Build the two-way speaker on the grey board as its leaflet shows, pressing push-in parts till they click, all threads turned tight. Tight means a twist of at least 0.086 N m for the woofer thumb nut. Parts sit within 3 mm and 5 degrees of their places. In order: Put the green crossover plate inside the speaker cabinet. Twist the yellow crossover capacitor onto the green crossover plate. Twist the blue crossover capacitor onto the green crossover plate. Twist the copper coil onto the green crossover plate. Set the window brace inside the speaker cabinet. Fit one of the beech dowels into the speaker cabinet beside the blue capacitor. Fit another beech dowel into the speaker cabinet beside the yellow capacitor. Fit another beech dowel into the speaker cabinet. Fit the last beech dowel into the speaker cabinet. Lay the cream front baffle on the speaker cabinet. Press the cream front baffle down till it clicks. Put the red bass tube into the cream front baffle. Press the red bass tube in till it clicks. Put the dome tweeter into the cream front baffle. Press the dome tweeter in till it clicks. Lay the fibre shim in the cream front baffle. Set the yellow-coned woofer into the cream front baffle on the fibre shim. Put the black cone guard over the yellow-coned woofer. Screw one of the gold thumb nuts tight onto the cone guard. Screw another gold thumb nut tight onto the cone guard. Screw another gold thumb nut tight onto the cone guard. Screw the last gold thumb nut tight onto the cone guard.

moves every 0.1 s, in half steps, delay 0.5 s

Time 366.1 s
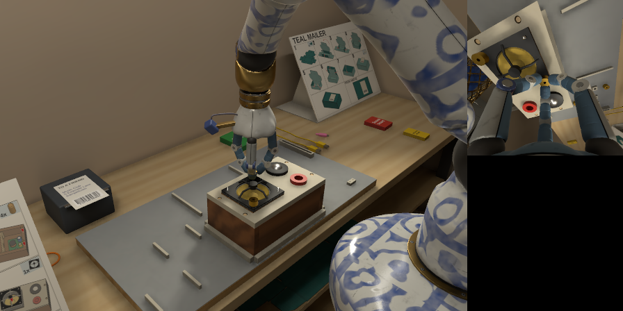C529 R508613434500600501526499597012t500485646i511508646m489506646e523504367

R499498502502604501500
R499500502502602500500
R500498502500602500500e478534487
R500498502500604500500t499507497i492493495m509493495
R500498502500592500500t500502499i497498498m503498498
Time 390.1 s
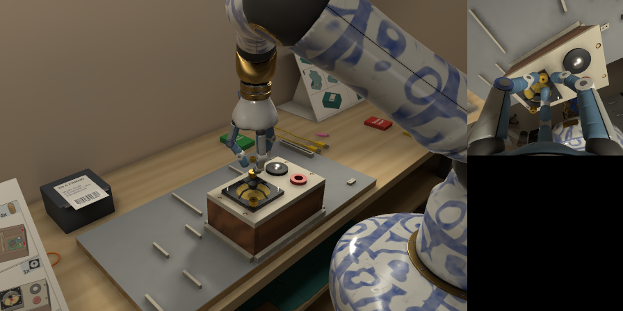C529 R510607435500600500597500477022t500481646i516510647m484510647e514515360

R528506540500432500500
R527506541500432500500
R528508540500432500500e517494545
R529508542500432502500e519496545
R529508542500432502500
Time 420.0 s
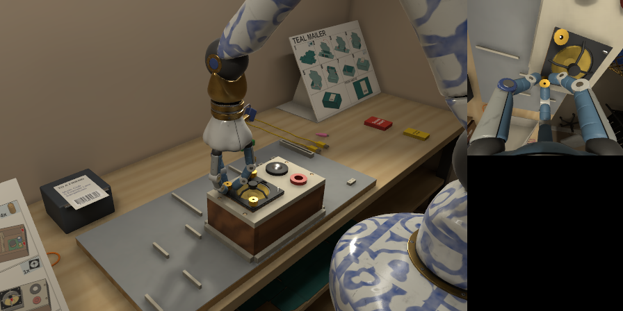C529 R495613421500600500552500414015t500483648i513507648m486508647e543495386

R502500500500584500500e485502479
R500498500500598500500t500510496i489493494m510494494
R500498500500604500500t500511495i488492493m512493493
R502500500500604500500t500512495i487492492m512493493
R502498500500602500500i486492492
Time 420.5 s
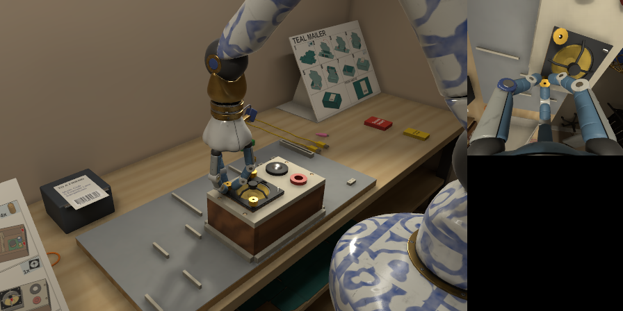C529 R495613422500600500537500407013t500485646i512507646m488507646e542495384

R502498500500604500500t500511495e482504476
R502498500500604500500m513493493
R500498500500604500500
R502498500500604500500
R502498500500604500500e481510472
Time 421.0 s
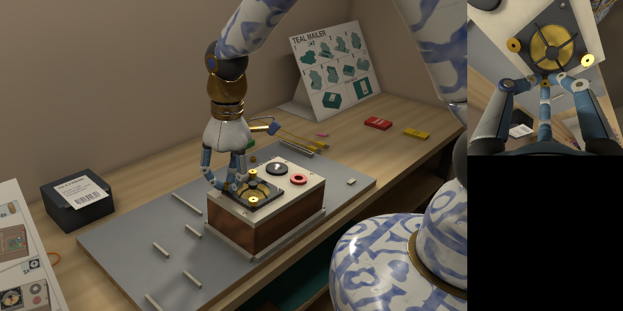C529 R495613422500600500447500415012t500486647i512507646m488507646e538495379

R500500500500602500500
R500500500500604500500
R502498500500604502500
R502498500500604500500
R500498500500604500500e474516469
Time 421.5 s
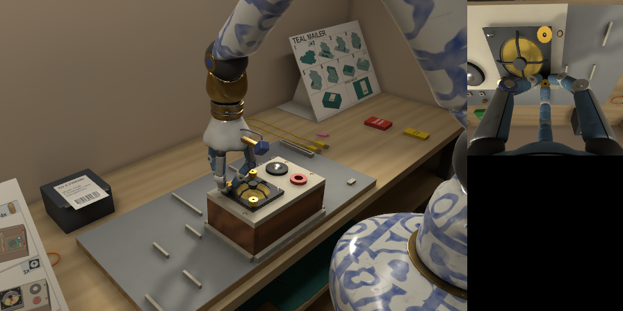C529 R495613421500600500400500498012t500486647i512507646m488508646e533497372

R500500500500604500500
R502498500500604500500
R502498501502604500500
R502500501502604500500e476524469
R500498500500604502500
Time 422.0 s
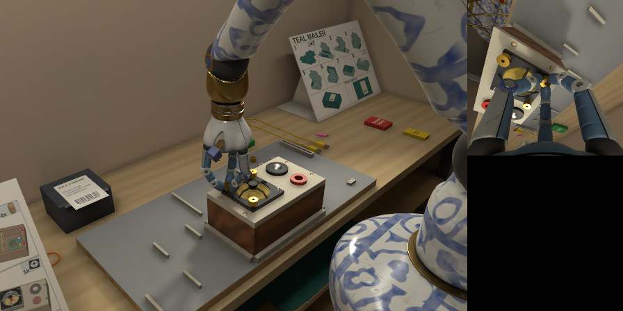C529 R495613421500600500435500576012t500486647i512507647m488508646e529500367

R500498500500604502500
R502500501500604500500e474530471
R500498502500604500500
R500498502500604500500
R502500501500602500500
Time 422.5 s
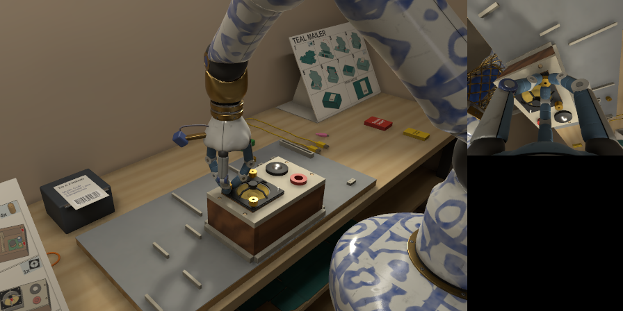C529 R495613421500600500538500593012t500486647i512507647m489507646e521506357

R502498501502604500500e477534475
R502498501502602500500
R502500501500602500500t500508496i489494494m509495495
R502498501500592500500t500503498i496498498m503498498e484530485
R502498501500568500500t500499500i501500500m500501500
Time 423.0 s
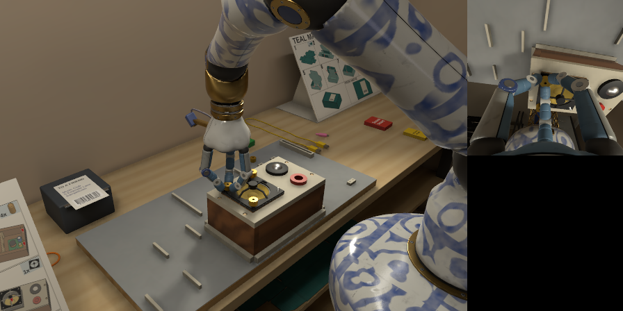C529 R495613421500600500598500519012t500486647i512507647m488507646e515514351

R502500501500512500500t500499500i502501500m499500500
R502500500500454500500t500498500i502501500m499500500
R500500500500420498500t500498500i502501500m499501500e511478512
R500500500500402498500t500497500i503502500m498502499
R500500500500396500500e517470520
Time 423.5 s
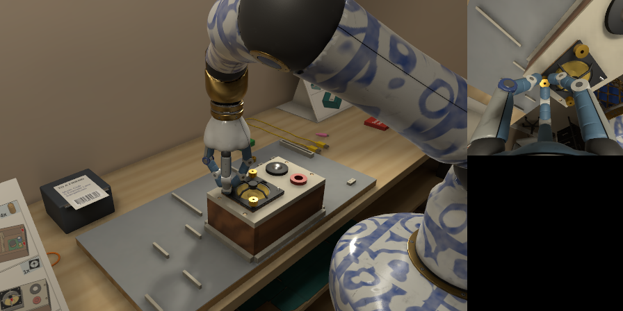C529 R495613421500600500579500439013t500485647i512507647m487507646e511521346

R500498500498398500500
R500498500498396500500i501501500
R500500500500396500500m500500501e522472523
R500500500500398500500m500500501
R500498500500398500500
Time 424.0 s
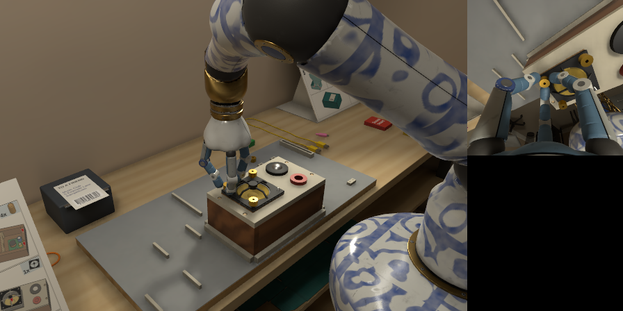C529 R495613421500600500599500485020t500481647i515509647m485509646e514516350

R500498500500396500500e521476526
R500500500498394500500
R500500500500396500500
R500498500500398500500
R502498500500396500500e518484524
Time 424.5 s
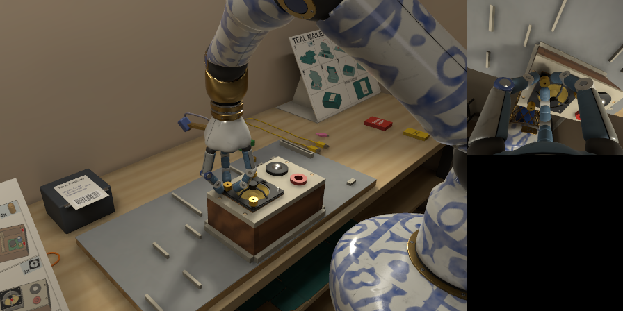C529 R495613421500600500567500574023t500480647i517510647m483510647e520507357

R500500500500396500500
R500500500500398500500
R500500500498396500500
R500500500498398499500
R500498500500398500500
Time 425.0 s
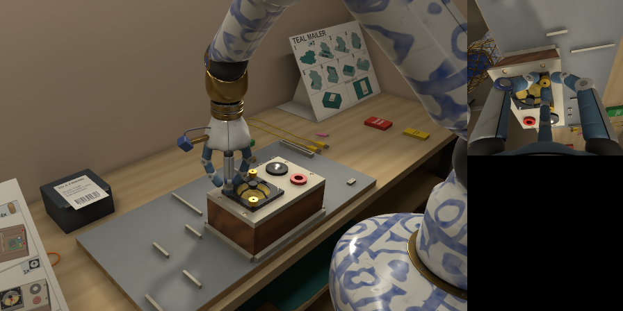C529 R495613421500600500473500596023t500480647i517510647m483510647e526501364

R500500500500396500500e517492519
R500500500500396500500
R500500498498396500500
R502498500498396500500
R500498500500396500500
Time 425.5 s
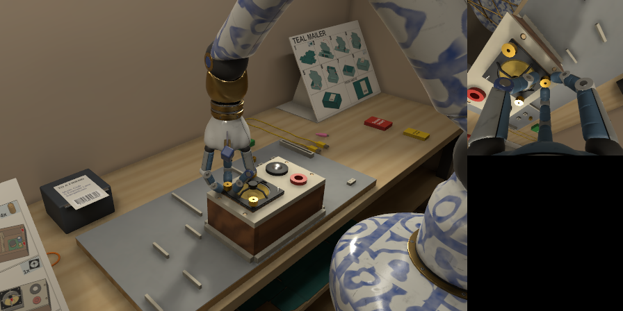C529 R495613422500600499409500540023t500480647i517510647m483510647e531498370

R500500500500396500500e513496518
R500500500500398500500
R500500500500398502500
R500500500499394502500
R500498500498398500500t500504500i498498500m503498500
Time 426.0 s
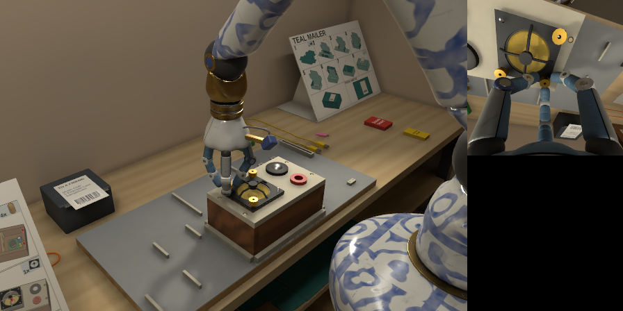C529 R495613421500600499416500446023t500480647i517510647m483510647e536496377

R500498500500410500500t500506500i496497500m505497500e509498512
R500500498500426500500t500506500i496497500
R500500498500458500500t500506500i495498500m505497500
Rt500501499i499500499m505497499
Rt500504498i496497498m504498498
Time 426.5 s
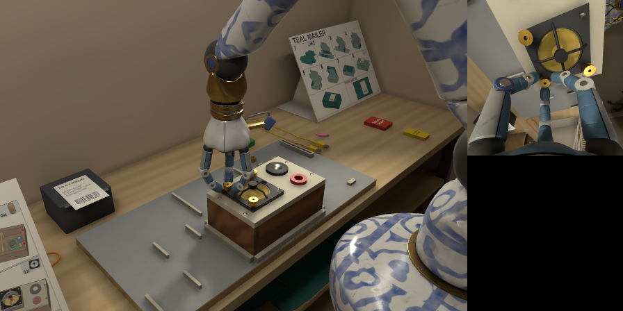C529 R495613422500600499509499400023t500480647i517510647m483510647e541495384

Rt500508496i491494495m510495494
R500502500500506500500t500511495i488492494m512494493
R500500500500532500500t500511495i488492493m512493493
R500500500500560500500
R502500500500584500500t500511495i487493493m512492493
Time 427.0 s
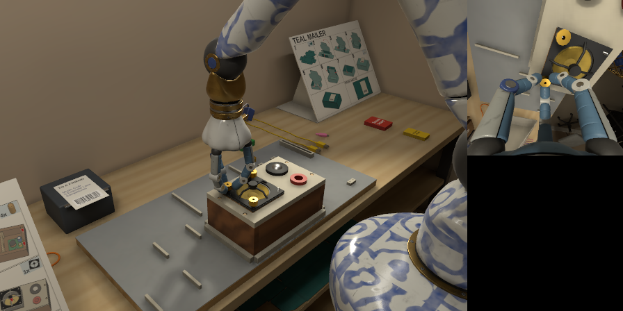C529 R495613422500600500552499414014t500485648i514508648m487507648e542495385

R502500500500598500500t500513494i486492492m513490492
R502500500500604500500t500514493i484491491m514489491
R502500500500604498500m515489490e481504474
R502500500500604498500t500515493
R500498500501604498500m515489490
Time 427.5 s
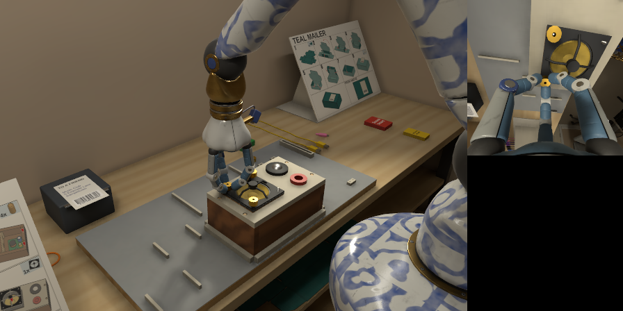C529 R495613421500600500522499402012t500486647i513507647m489508647e541495383

R502500500502604500500
R502500500500604500500
R502498500500604500500e479508474
R500500500500602500500
R500500500500602500500
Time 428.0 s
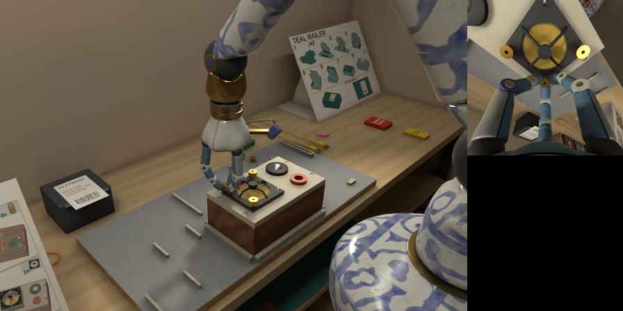C529 R495613422500600499439500421012t500486647i512507646m489507647e537496379

R500498500500602500500m515487489
R500500500502604500500e478514470
R500500500502604500500
R500498500500602500500
R500500500500602500500e477518473
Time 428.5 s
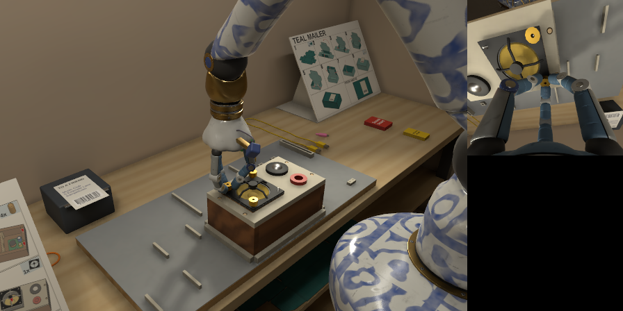C529 R495613422500600500402500518011t500487647i512508647m489508647e531498371

R500500500500604500500
R500498500502604500500
R500500500502604500500e476522471
R500500500500604500500
R500498500500604500500t500513493i486493492m511488492e474528471
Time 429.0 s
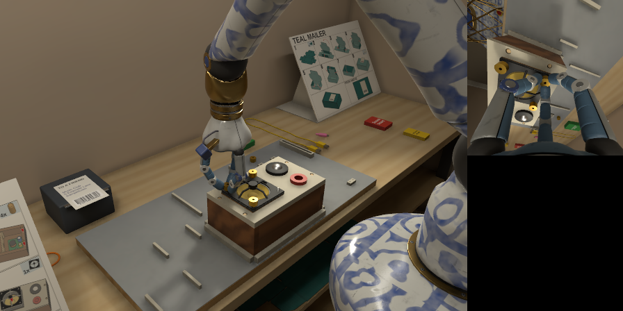C529 R495613422500600499460501592011t500486647i512507647m489507646e525502364

R499498502502602500500t500514493i484493491m512486491
R499500502502606500500t500515492i482494490m512485490
R501500504502604500500
R501500504500604500500i481497491m513486490e478532477
R502498501500604500500t500513493i483502493m511485491
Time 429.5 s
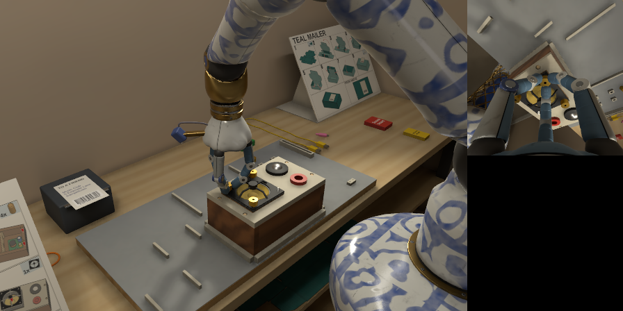C529 R495613421500600499555501583012t500486647i514505647m490508646e519508356

R502498501502604500500t500514493i481503493m512482490
R502500501502602500500i480504492m510480490
R502500501500592500500m510479489e484530483
R502500501500574500500i480506492m510478489
R500500500500490500500
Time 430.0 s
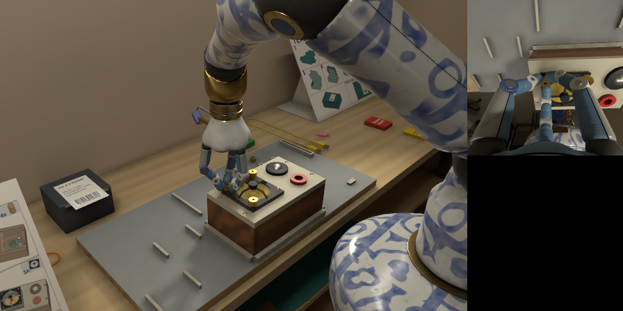C529 R495613421500600499600500499011t500487647i514500645m490510646e513517350

Ri481508493
hold
hold
hold
R500500500
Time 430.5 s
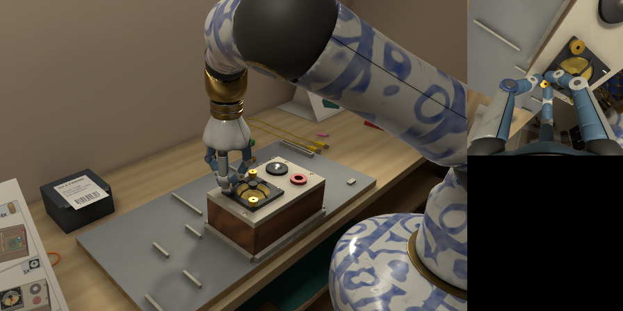C529 R495613422500600500572500431011t500487647i513500645m490512647e510521347

hold
hold
hold
R500500500
Ri487499493
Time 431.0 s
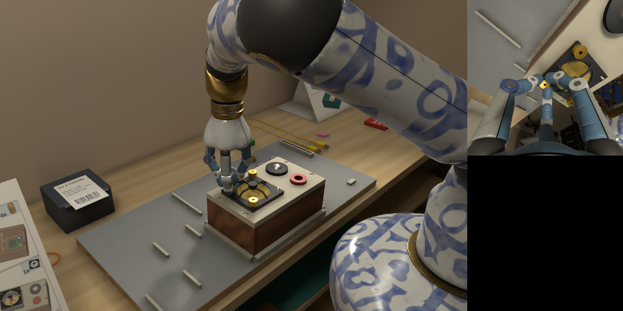C529 R495613422500600499582500442011t500488647i511502645m489512647e511521347

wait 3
R498500499500488500500t500507497i494499498m509491495
R497500497500476500500t500499500i499500500m501500500
R497500497500472500500i501500500m499500500
R497500497500474500500t500499500i501501500m498500500
R500502498500484500500t500499499i501501499m498500499
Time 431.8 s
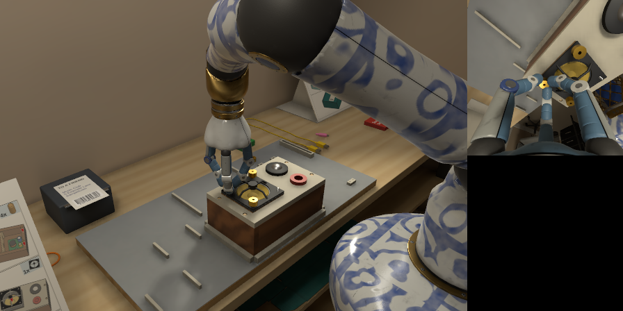C529 R495613422500600499582500442011t500487647i508508645m488511647e511521348

Rt500498500i501501499m497501500
R500500500t500495500i504501500m496501500
Rt500496500i506501500m497499500
R500498500i505500501m498498500
R500490500m499498500
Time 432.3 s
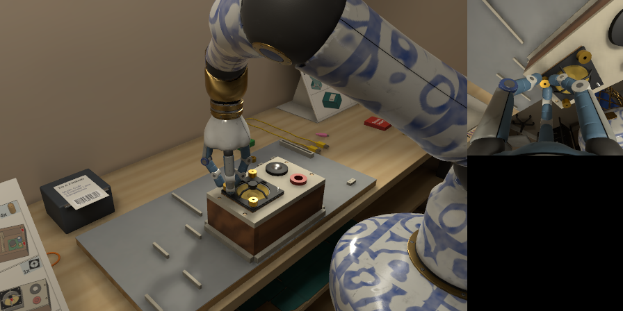C529 R495613422500600499591500458015t500485647i511510646m487512647e512519348

R500478500i501499501m500498500
R500452500
R501432504500494500500e520474491
R505444521500472500500e515476513
R509472537500448500500e511480536
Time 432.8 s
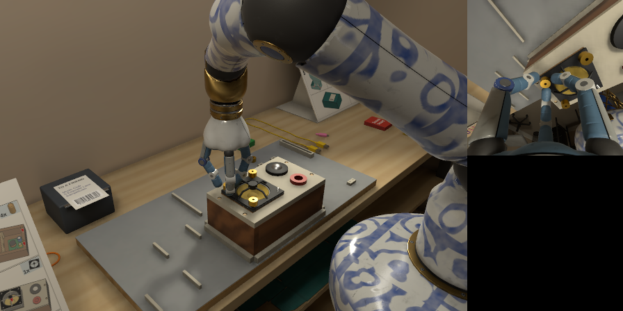C529 R495613421500600499592500460024t500480647i516511646m483511647e512518348

R510498549500436500500
R512516550500432500500
R512524550500430500500
R512526550500430500500
R512524550500430500500
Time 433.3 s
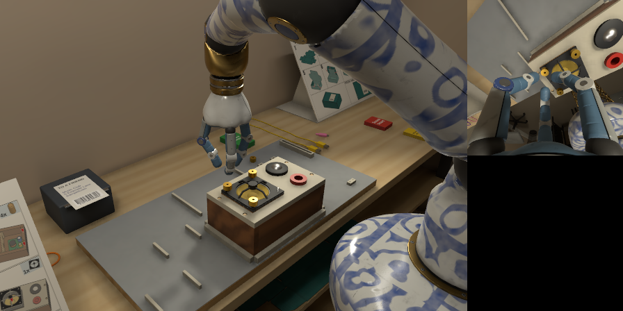C529 R495601423500600500595500469023t500480647i517510647m483510647e516513348

R510524551500430502500e501508553
R512526550500432502500
R512526550500430502500
R512524550500430502500
R512524549502432500500
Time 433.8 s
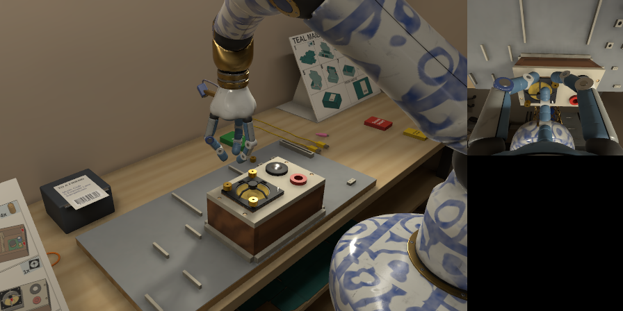C529 R499605438500600499592500539023t500480647i517510647m483510647e517511367

R512524549502430500500
R512524550500430502500e507516554
R512524550500430502500
R510526549500430500500
R512526549500432500500
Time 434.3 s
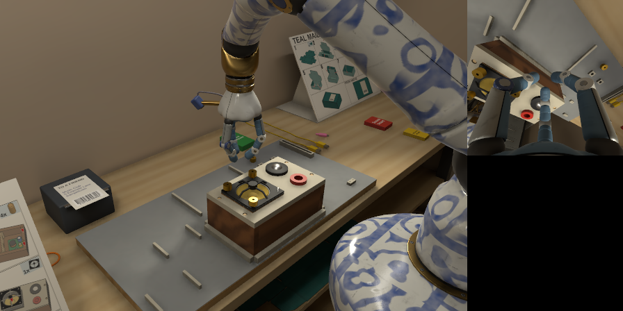C529 R502612452500600499549501587023t500480647i517510647m483510647e518514383

R512524550500432502500
R512524550500430502500
R512526550500430502500
R510524551500432502500e517532545
R510524549500432500500
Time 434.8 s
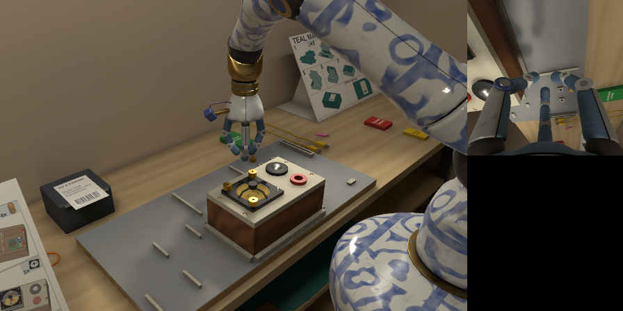C529 R505619465500600499491501600023t500480647i517510647m483510647e521518395

R511524547502432500500
R512524549502432501500
R510522543500442502500
R509518537500450502500
R506512525500464500500
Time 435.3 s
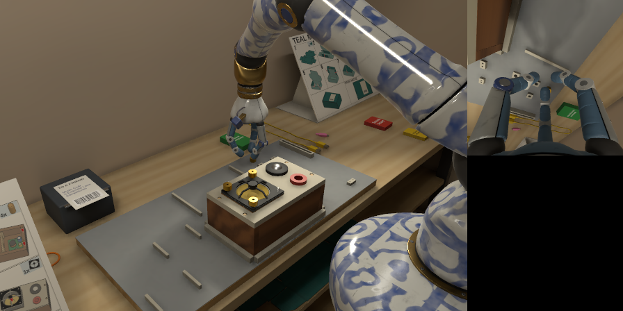C529 R508626479500600499431501573023t500480647i517510647m483510647e526526409

R504508516500478500500
R500504508502488501500
hold
R500498500500500500500
hold
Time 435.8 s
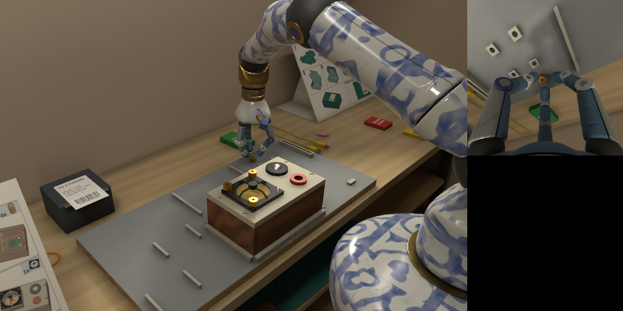C529 R511632491500600499403500523023t500480647i517510647m483510647e532535421

R502500500
R502500500
R500510500
R500520500
R500522498
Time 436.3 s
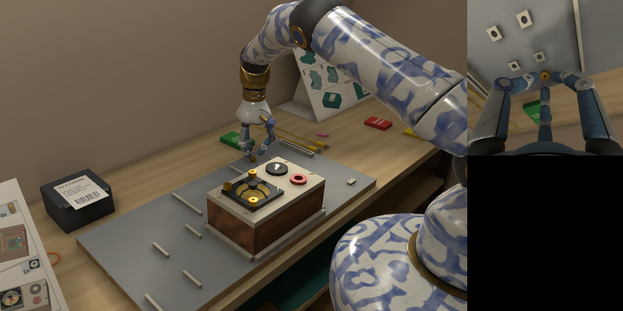C529 R512633493500600499401500512023t500480647i517510647m483510647e533537423

R501520498
R502512500
R500504500
hold
Rt500504500i497498500m503498500
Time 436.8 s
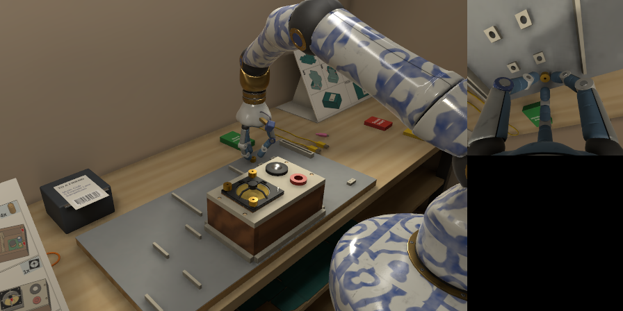C529 R512636493500600499401500512023t500480647i517510647m483510647e533539423

Rt500506500i495497500m505497500
hold
Rt500506500i495497500m505497500
Rt500502499i497498499m503498499
Rt500506497i492496496m508495496
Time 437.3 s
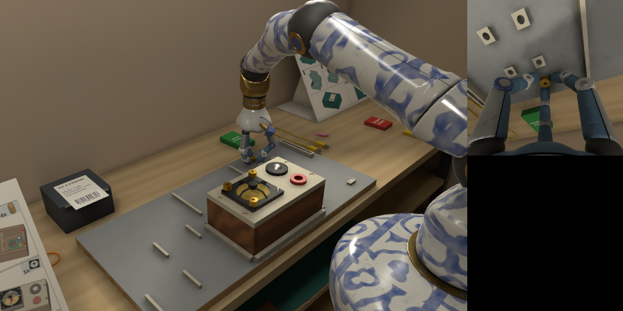C529 R512638493500600499401500512023t500480647i517510647m483510647e533539423

Rt500509494i488493492m512493492
Rt500511495i487493492m513492492
Rt500510495
Rm512493493
hold
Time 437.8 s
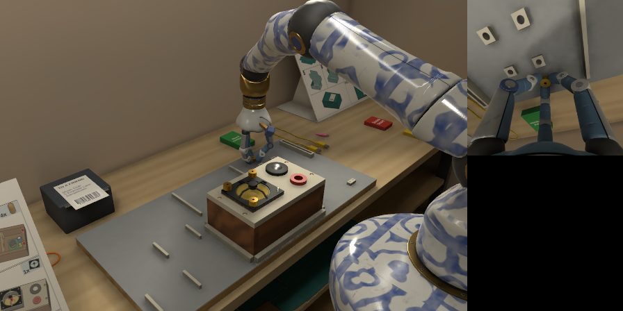C529 R512638493500600499401500512014t500485648i513508648m487508648e533539423

Ri489492493
hold
hold
R500486500
R500470500
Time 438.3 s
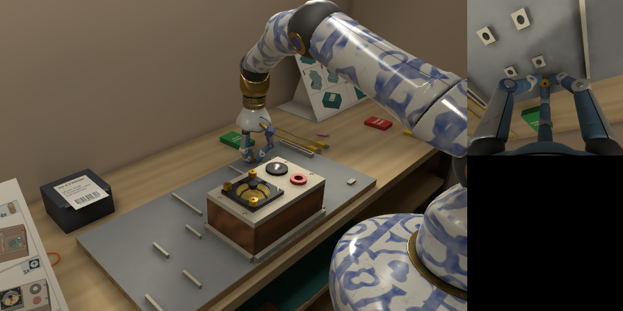C529 R512638493500600499401500512012t500486647i512507646m488507647e533539423

R500442500
R501416498500498500500e501454479
R502404485500488500500
R503408468500474500500
R508426440500452500500
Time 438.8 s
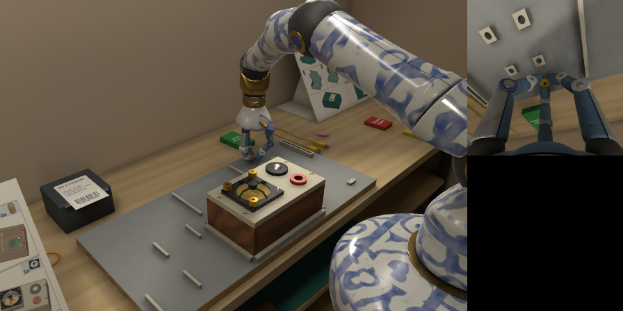C529 R512635493500600500401500512012t500486647i512507646m488507647e533537423

R511448417500432500500
R511464403500420498500
R512476398500416498500
R513478394498412499500
R513478394498414499500m511492493
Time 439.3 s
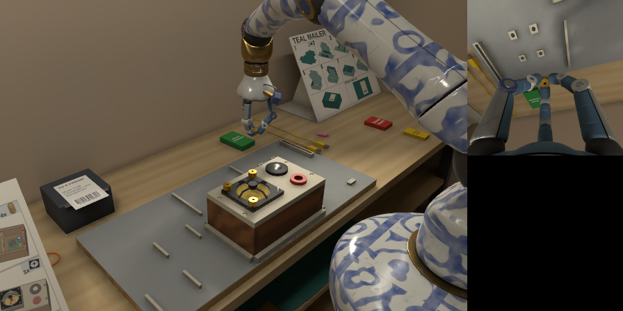C529 R512614488500600500400500498012t500486647i512507646m488507647e534524417

R513478394498414499500e542446438
R514480396500414498500
R514480396500414498500
R512480398498414499500
R512484398498414499500
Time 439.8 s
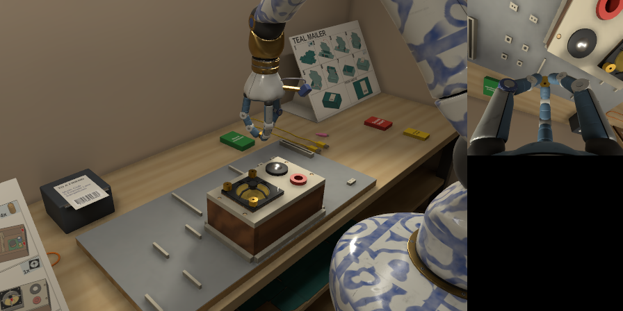C529 R516604458499600501436500423012t500486647i512507646m488507646e546498396

R512496406498422499500
R509524434498446499500
R505550470498474500500
R500550492
R500534498
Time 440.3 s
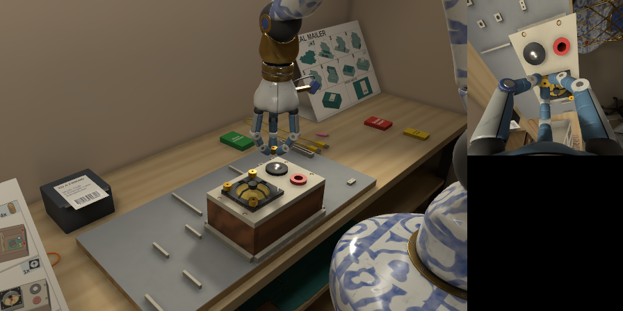C529 R519599430500600501511501401012t500486647i512507646m488507646e560486380

R502516500500500500500
hold
R500500500
hold
hold
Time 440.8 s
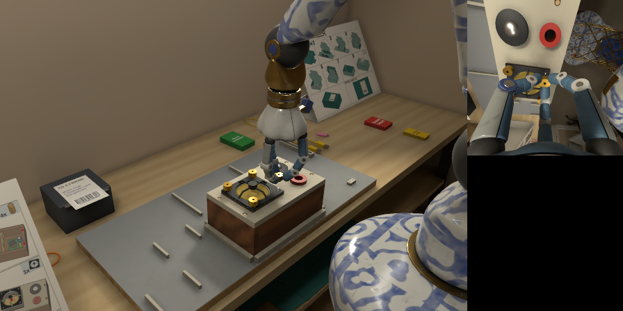C529 R520609421500600500537500407012t500486647i512507646m488507646e558487381

R500502498
R499504496502502501500
R500504498
R500504500
R500504500
R500506500
R500506500
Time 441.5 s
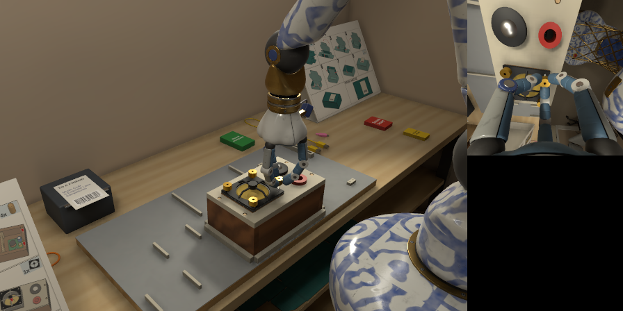C529 R521610421500600500537500407012t500486647i512507646m488507646e558487381

R500506500
R500506500
R500506500
hold
R500498500
